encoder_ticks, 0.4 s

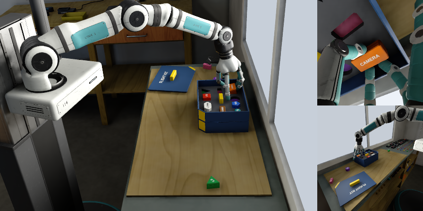R joints -46 72 46 -7 52 31, 610 542 899, 19 6 -98, 93 32 20, 30, tips 0 -23 147, 96 -31 143, 13 19 146, -14 18 147, -89 -29 145. Torso joints 761. Base. Camera 927 -915 1708, -37 78 -52, 92 38 -8
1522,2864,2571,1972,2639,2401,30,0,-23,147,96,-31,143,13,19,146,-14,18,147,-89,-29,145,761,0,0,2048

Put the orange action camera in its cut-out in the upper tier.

1522,2863,2572,1971,2639,2401,34,0,-26,147,96,-31,143,16,22,146,-16,20,147,-91,-30,144,761,0,0,2048
